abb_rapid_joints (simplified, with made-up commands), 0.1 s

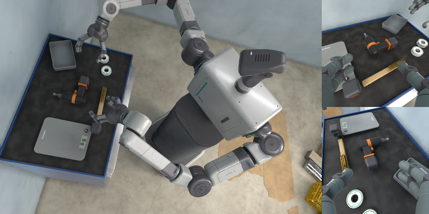R joints 100 119 -94 108 -58 55 -141, 428 -547 150, 66 34 -67, 47 -88 1, 85, tips 0 -51 146, 12 51 147, -12 51 147. L joints 69 -3 -54 79 -120 65 -98, 518 -289 165, 23 -76 -61, -96 -29 1, 82, tips 0 50 146, 12 -49 147, -12 -49 147. Torso joints 280. Camera 704 28 1142, -38 -16 -91, -78 58 23
T_ROB_R: MoveAbsJ [99.9,119.3,-94.3,107.6,-57.6,55.2,-141.3], v10, fine, tool0;
T_ROB_R: g_MoveTo 85.0;
T_ROB_R: Set_thumb [0.0,-51.2,146.0];
T_ROB_R: Set_index [11.5,50.9,146.7];
T_ROB_R: Set_middle [-11.5,50.9,146.7];
T_ROB_L: MoveAbsJ [68.7,-3.4,-54.0,78.7,-119.6,64.8,-98.5], v10, fine, tool0;
T_ROB_L: g_MoveTo 82.2;
T_ROB_L: Set_thumb [0.0,50.4,145.6];
T_ROB_L: Set_index [11.5,-48.9,146.5];
T_ROB_L: Set_middle [-11.5,-48.9,146.5];
Set_torso [280.4];

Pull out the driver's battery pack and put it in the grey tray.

T_ROB_R: MoveAbsJ [100.3,115.1,-99.1,103.1,-54.1,56.6,-150.7], v200, fine, tool0;
T_ROB_R: g_MoveTo 75.4;
T_ROB_R: Set_thumb [0.0,-45.2,146.0];
T_ROB_R: Set_index [11.5,45.9,146.7];
T_ROB_R: Set_middle [-11.5,45.9,146.7];
T_ROB_L: MoveAbsJ [69.6,-8.4,-56.4,71.8,-123.7,61.4,-96.0], v300, fine, tool0;
T_ROB_L: g_MoveTo 74.7;
T_ROB_L: Set_thumb [0.0,48.4,145.6];
T_ROB_L: Set_index [11.5,-43.9,146.5];
T_ROB_L: Set_middle [-11.5,-43.9,146.5];
